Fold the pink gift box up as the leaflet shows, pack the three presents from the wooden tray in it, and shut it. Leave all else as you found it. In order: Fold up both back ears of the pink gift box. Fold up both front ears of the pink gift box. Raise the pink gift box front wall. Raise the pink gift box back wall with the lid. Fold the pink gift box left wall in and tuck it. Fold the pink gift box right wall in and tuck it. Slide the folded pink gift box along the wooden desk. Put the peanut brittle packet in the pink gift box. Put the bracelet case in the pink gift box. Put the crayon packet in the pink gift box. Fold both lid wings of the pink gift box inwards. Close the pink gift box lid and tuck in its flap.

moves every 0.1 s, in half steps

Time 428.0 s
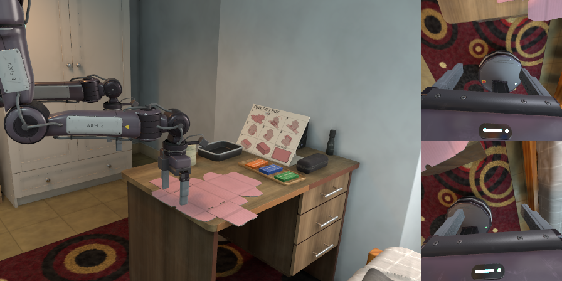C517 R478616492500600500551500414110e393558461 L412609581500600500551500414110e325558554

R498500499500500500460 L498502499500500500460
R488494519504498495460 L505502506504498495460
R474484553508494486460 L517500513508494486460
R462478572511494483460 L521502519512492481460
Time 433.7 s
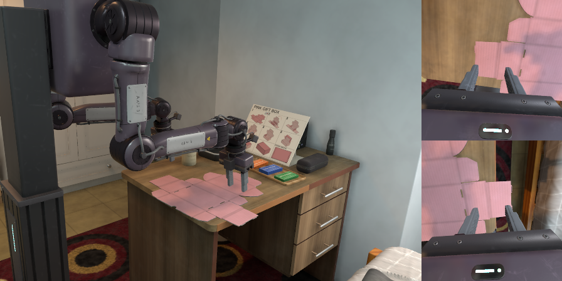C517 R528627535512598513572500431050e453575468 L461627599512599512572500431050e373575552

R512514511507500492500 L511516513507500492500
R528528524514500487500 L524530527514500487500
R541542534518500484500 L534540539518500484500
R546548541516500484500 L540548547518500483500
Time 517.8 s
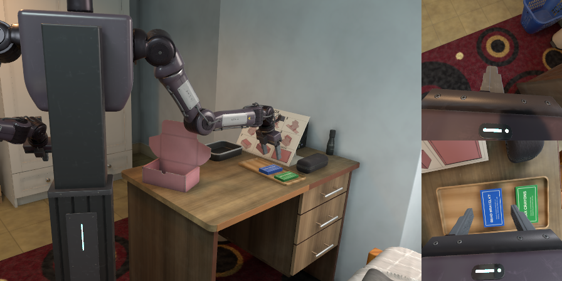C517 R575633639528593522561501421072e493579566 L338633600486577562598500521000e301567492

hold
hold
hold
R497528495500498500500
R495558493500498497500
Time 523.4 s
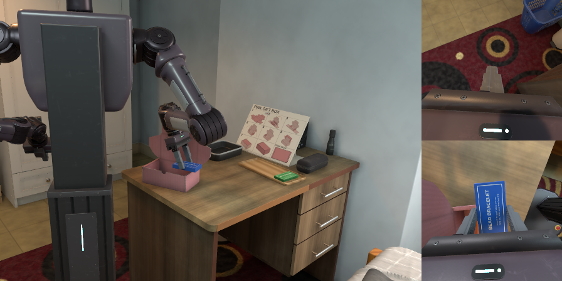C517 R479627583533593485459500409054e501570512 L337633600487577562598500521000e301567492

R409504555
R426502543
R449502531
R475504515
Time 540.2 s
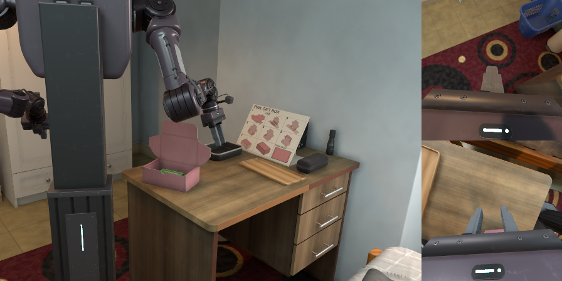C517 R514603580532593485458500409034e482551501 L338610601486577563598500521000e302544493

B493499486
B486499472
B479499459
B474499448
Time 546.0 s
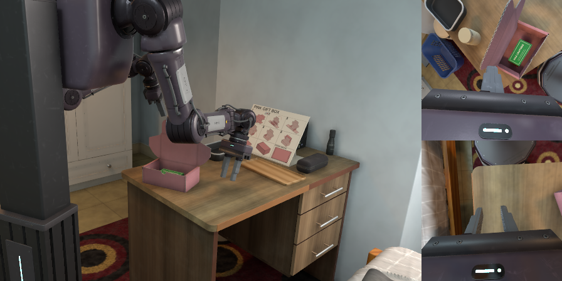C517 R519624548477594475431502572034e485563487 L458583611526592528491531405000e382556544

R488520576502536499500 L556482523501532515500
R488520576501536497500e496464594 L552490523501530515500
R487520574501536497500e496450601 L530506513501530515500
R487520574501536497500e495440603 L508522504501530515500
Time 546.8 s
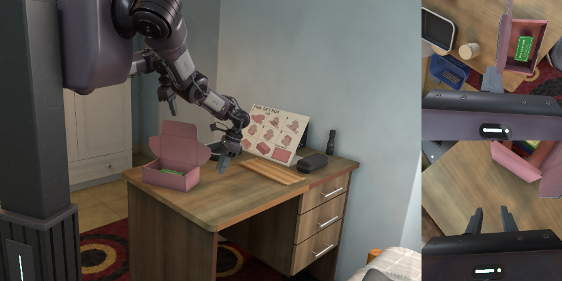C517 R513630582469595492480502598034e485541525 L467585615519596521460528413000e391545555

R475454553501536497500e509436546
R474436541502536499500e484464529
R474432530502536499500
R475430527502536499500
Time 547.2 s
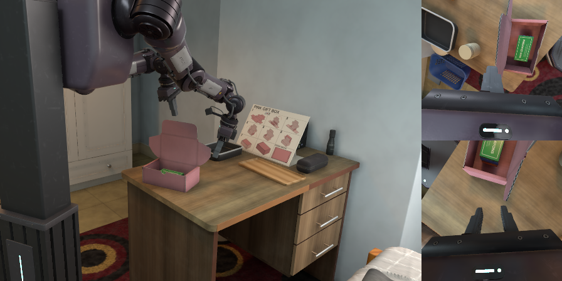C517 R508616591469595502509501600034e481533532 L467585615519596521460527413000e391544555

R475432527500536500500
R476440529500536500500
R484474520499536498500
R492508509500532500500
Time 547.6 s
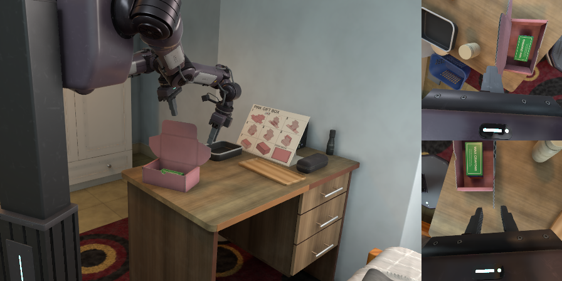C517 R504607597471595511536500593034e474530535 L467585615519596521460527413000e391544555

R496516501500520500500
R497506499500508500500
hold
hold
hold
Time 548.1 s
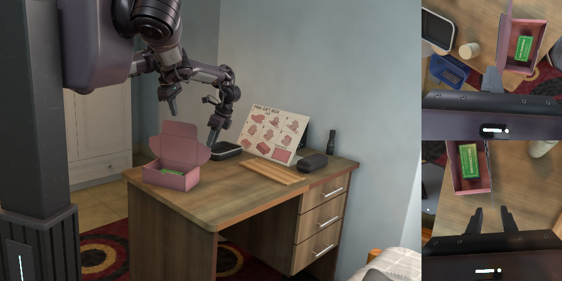C517 R504608597471595512542501591034e472528536 L467585615519596521460527413000e391544555

hold
hold
R496498495
hold
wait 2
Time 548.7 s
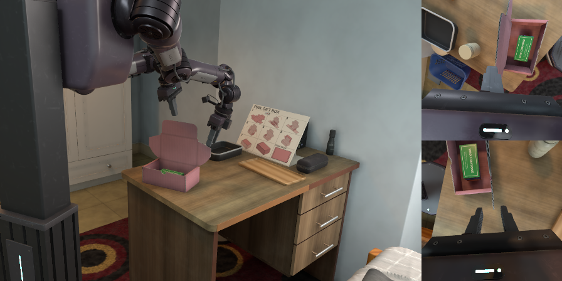C517 R504608597472595513542501591034e472528536 L467585615519596521460527413000e391544555

L497518503
L496534508
L494534502
L493522492
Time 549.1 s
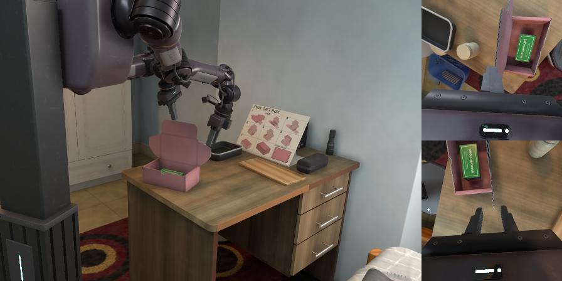C517 R504608597471595512542501591034e472528536 L466590616519596521460527413000e389545557

L492512482
L490512476
L489516472
L487520468
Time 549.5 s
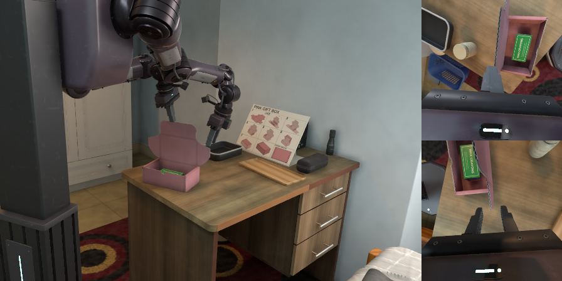C517 R504608596472595512542501591034e472528536 L465591612519596522460528413000e387548554

L485526467
L485532467
L487542468
L489550474
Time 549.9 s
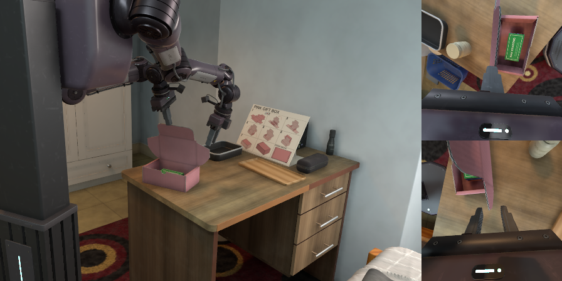C517 R504608596472595513542500591034e472528536 L462594606519596522460529413000e384552549

L491552480
L492546484
L497540491
L499538496
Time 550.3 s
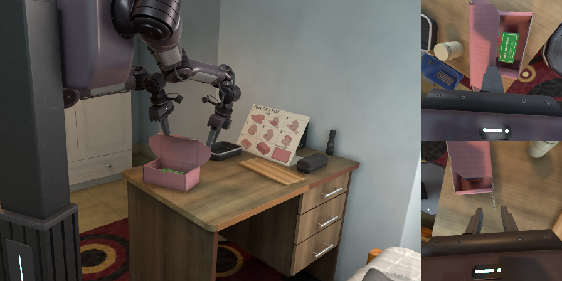C517 R504608597471595512542501591034e472528536 L461603603519596521460527413000e378554549

L499538498
L497540497
L498536501
L500524506
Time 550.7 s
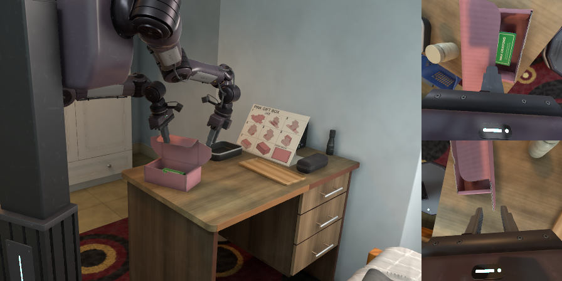C517 R504608597471595512542501591034e472528536 L461611603519596521460527413000e375554551

L499490504
L495454497500500500534
L479432501493500498500
L458428512484500497500
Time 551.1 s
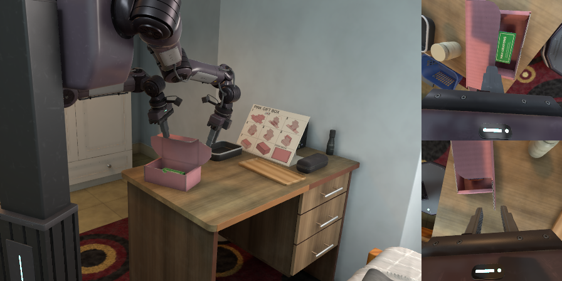C517 R504608597471595512542501591034e472528536 L459602604520596519460526412000e378554549

L441448532482500496500e568490481
L435476551482502496500e563480492
L434500560480502496500e542472513
L436512562480502496500e516470535
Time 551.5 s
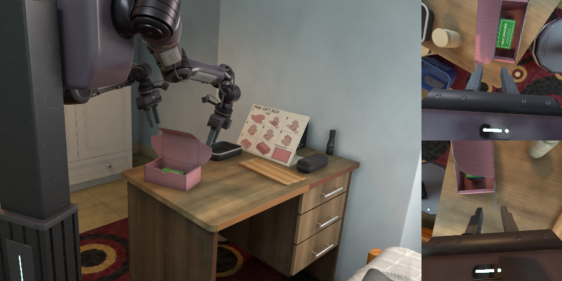C517 R504608597471595512542501591034e472528536 L446596614524597505460514409034e389552547

L454534558482502496500e483468556
L475556553482502496500e464460573
L486558541482500496500
L496544525484500497500
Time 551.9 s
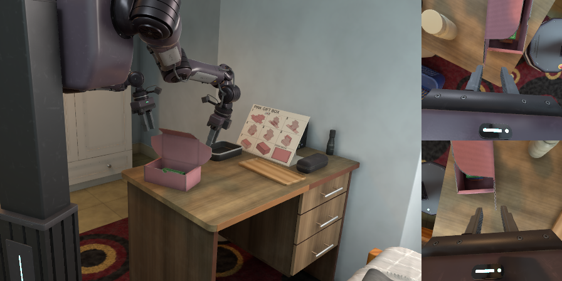C517 R504608597472595512542501591034e472528536 L439606626527596489459501409034e384544560

L501524508491500497500
L500506500
hold
L499500496
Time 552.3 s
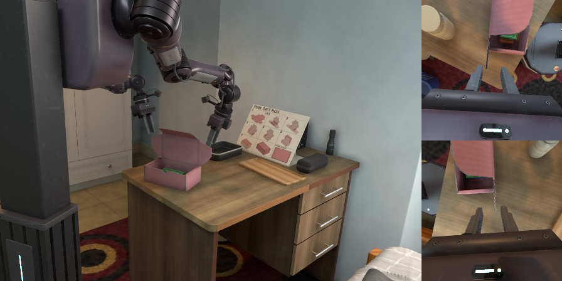C517 R504608597472595512542501591034e471528536 L439609627528595485459498409034e384540563

R499504498e508486506 L501504497
R498522507e521472512 L509520501502500499500
R494540519e538462513 L519536506504502499500
R491538518501502497500e540468512 L518538504504502501500
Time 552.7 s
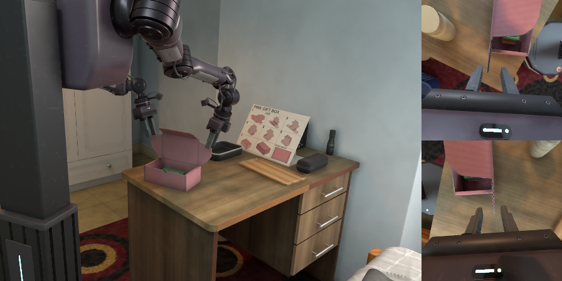C517 R503613599471595512542501591034e475524538 L441613628528595486458499409034e384539565

R492526509e527482506 L510526499
R494514500 L502514493
L498504494
hold
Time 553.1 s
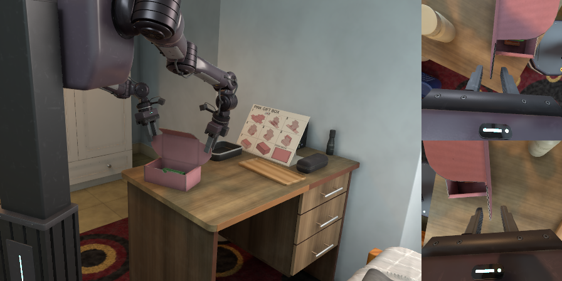C517 R502616601473595513543500590034e477522539 L443617628528595487458500409034e385538565

R499500496500500500466 L499500496500500500466
hold
hold
hold
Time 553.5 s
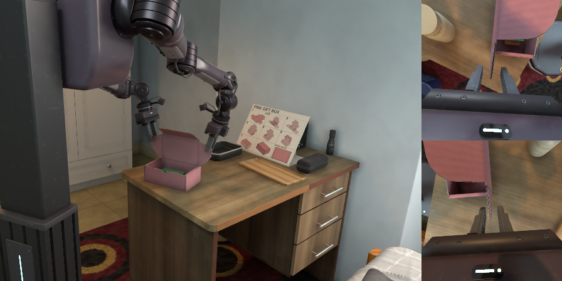C517 R503617601473595513543500591014e478522539 L443617628528595487458500409034e385537565

hold
hold
hold
hold
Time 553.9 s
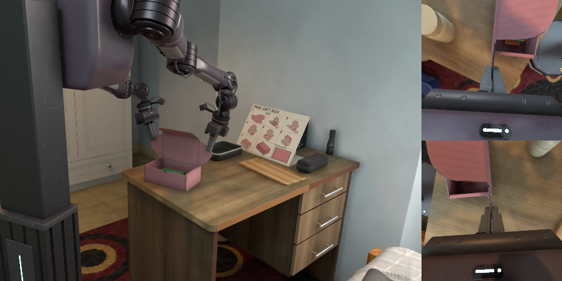C517 R503617601473595513543500591002e477522539 L443617628528595487458500409002e385538565

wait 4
L497498492
hold
hold
hold
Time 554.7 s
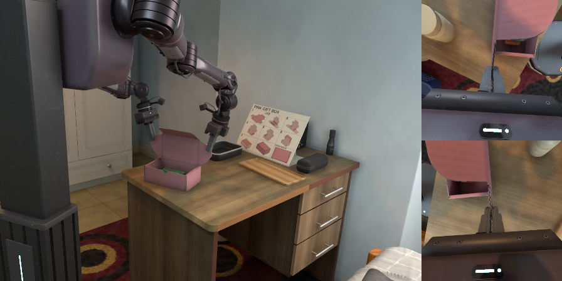C517 R502617600473595513542500591002e477522539 L443617628528595487458500409002e385538565

R499500496500500500512
hold
hold
hold
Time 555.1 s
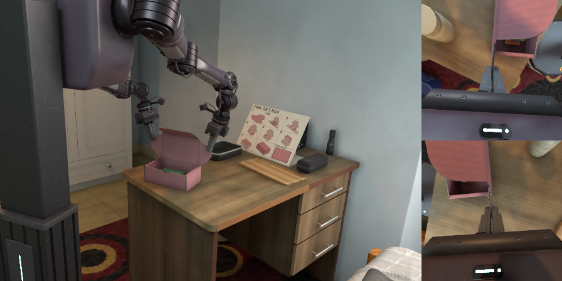C517 R503617601472595513542500591008e478522539 L443617628528595487458500409002e385538565

hold
hold
R501486496500500500520
R509456490e493470511
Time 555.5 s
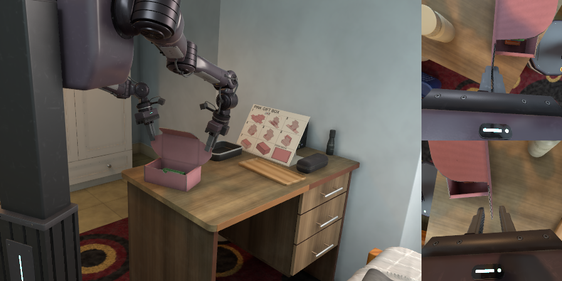C517 R503615600472595513542500591027e477521539 L443617628528595487458500409002e385538565

R528440482e503460514
R553460469e538466506
R576484462e568472496
R583496459e585478488
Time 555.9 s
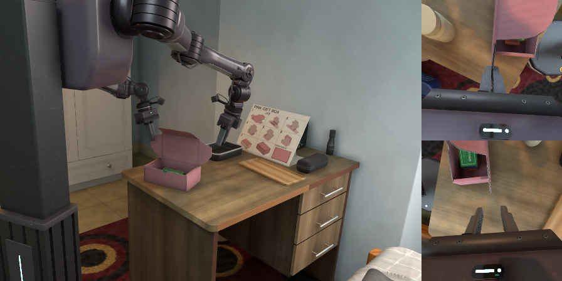C517 R516607594473595513543500590034e482514541 L443617628528595487458500409002e385538565

R571498466e576484483
R538498481e546490487
hold
hold
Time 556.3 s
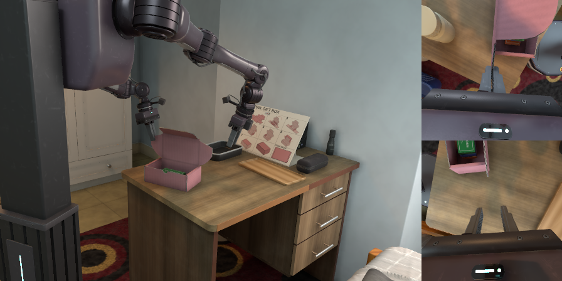C517 R524606591472595513542500591034e491512539 L443617628527595487458500409002e385538565

hold
hold
hold
R498502494 L499498496
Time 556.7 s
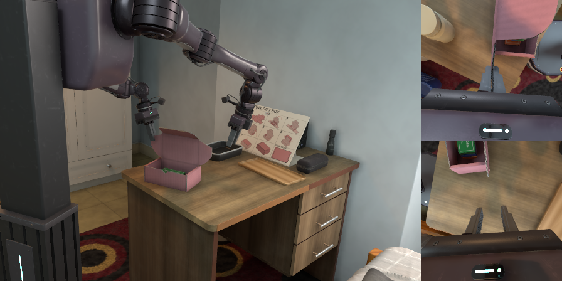C517 R524606591473595513543500591034e491512539 L443617628527595487458500409002e385538565

hold
hold
hold
R497500497502498499500
R499502496504496499500
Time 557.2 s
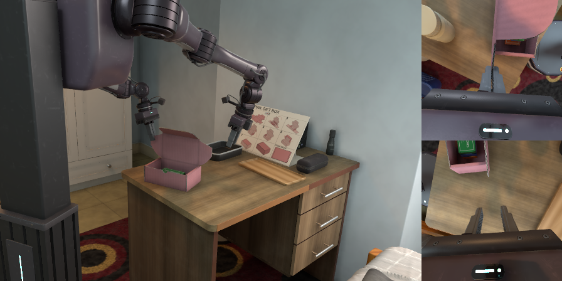C517 R524606591473595513541499591034e491512539 L443617628528595487458500409002e385538565

R503504497505492496500
R510506499507488496500
R515506499508484493500
R517508501511478490500
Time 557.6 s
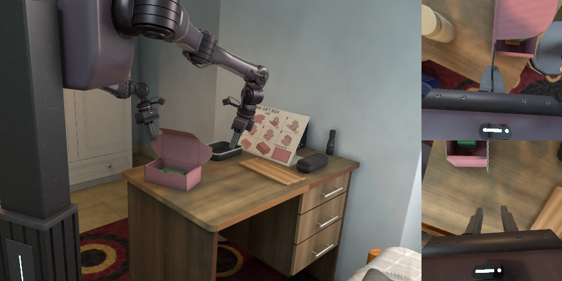C517 R527608592475596516531493595034e491513538 L443617628527595487458500409002e385538565

R520508502515474487500
R524508502516468486500e500514494
R525508504518462484500e502518493
R527508506519458481500e500516494
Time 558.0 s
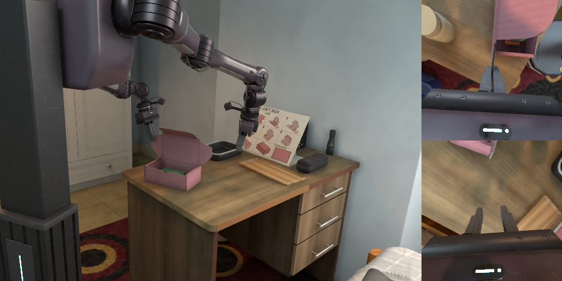C517 R533610593481596522504478598034e489516538 L443617628527595487458500409002e385538565

R528506509520452478500e498516494
R529502511521446476500e498516494
R526498514523440473500e496516495
R523496518522434471500e494516494
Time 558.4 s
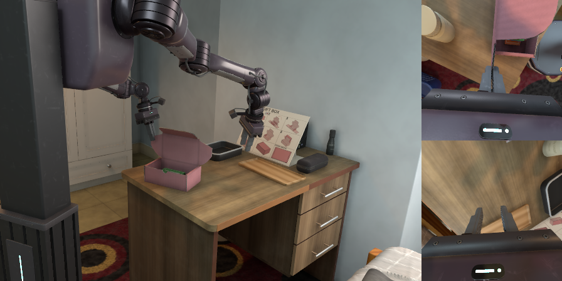C517 R539610597488594531458467584034e487521537 L443617628527595487458500409002e385538565

R518494521523428469500e494518494
R512490523523424467500e492518494
R505486526524418465500e489520493
R494484527523414463500e487522492
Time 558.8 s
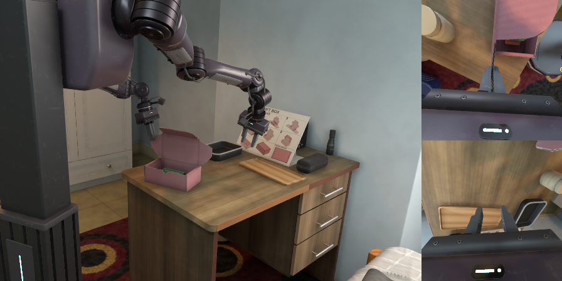C517 R542607603490591541411474537034e484526535 L443617628527595487458500409002e385538565

R484482529523410463500e489520491
R474480528523404463500e493518492
R465476529525400462500e490520491
R465460533533396459500e487524487
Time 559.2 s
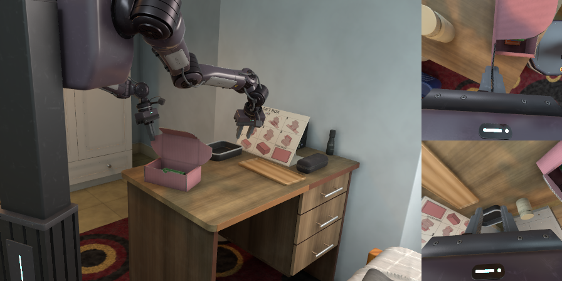C517 R536602610483586547408502462034e480531533 L443617628527595487458500409002e385538565

R475434532542400461500e487526485
R486422520544406460500e491524486
R487438506541400452500e499520485
R487470498536394444500
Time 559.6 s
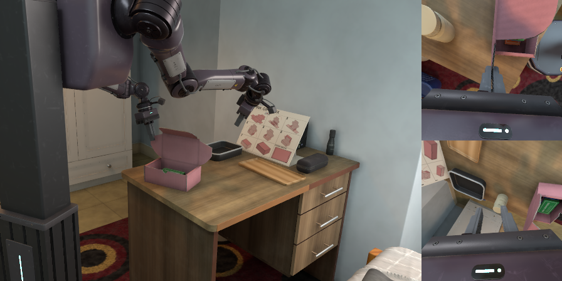C517 R532588614471579554468545417034e477538529 L443616628527595487458500409002e385538565

R487494494533396440500
R484502491531398443500
R480506486528398446500
R480510479527400449500
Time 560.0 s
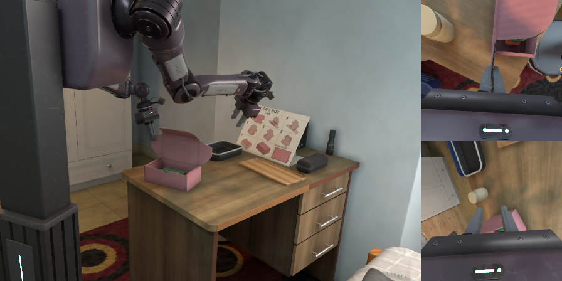C517 R528589612465582546554558439034e479541526 L443617628528595487458500409002e385538565

R479512475526402451500
R478512472523404454500
R479514469520408459500
R483516468518412465500
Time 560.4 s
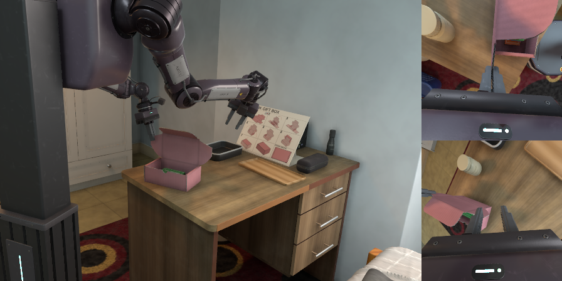C517 R524591606464587534593537504034e480544523 L443617628528595487458500409002e385538565

R485518467514416468500
R487516468514422472500
R489516468513428475500e508504493
R492516469509434478500e506506494
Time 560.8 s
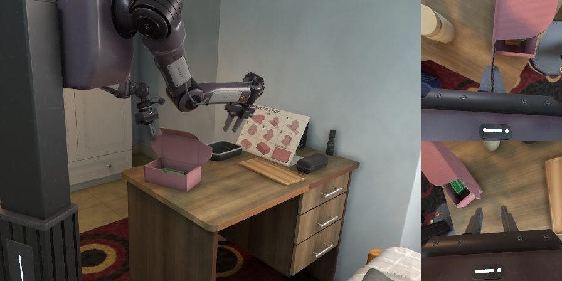C517 R522595599467592523579514559034e482546520 L443617628527595487458500409002e385538565

R491514473509442482500
R494512475508450485500
R496512476504458488500
R498508482503464491500
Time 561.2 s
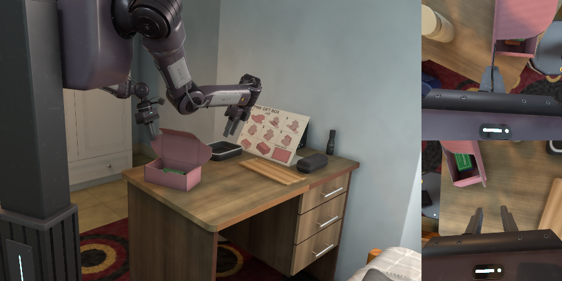C517 R521598594470594515553503585034e482548519 L443617628527595487458500409002e385538565

R497506486504472492500
R496504489503482495500
R497502492501490497500
hold
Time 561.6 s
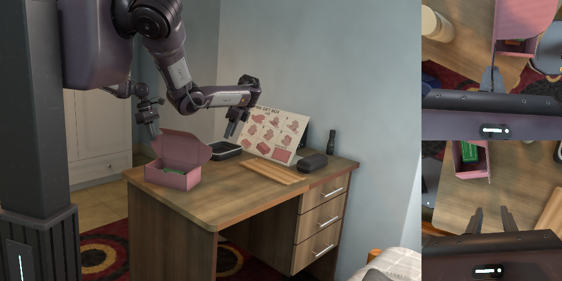C517 R521599592472595513542500591034e482549518 L443617628527595487458500409002e385538565

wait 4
R497500499
R498500501
hold
hold
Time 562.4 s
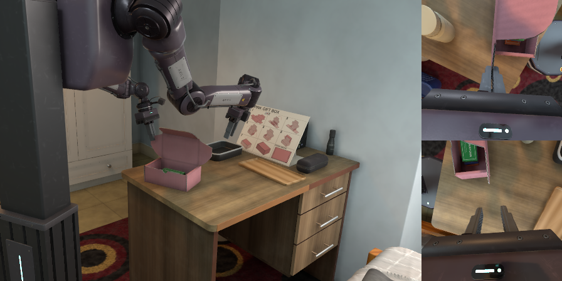C517 R521598593472595513542500591034e483548518 L443617628527595487458500409002e385538565

hold
R479510505
R458522514498498501500
R440532522
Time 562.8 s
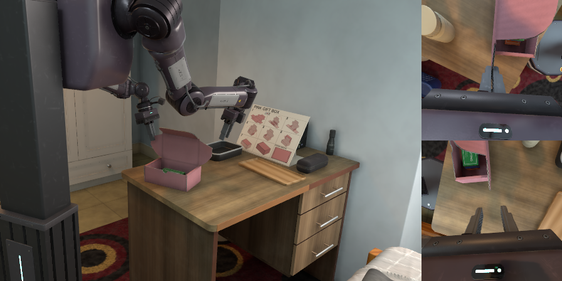C517 R515602595471595512542501591034e482549518 L443616628527595487458500409002e385538565

R435540526497500499500
R438556523
R453564518500498500500
R473552509
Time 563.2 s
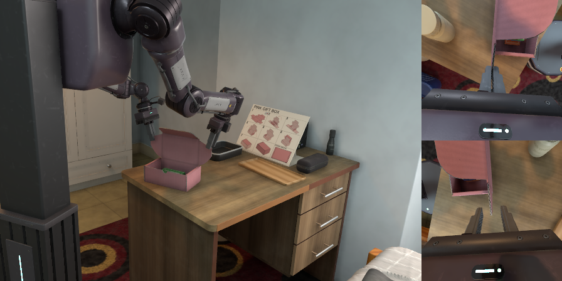C517 R503614600471595510541503591034e482550516 L443617628528595487458500409002e385538565

R490530501
R497512497
R497504497
hold
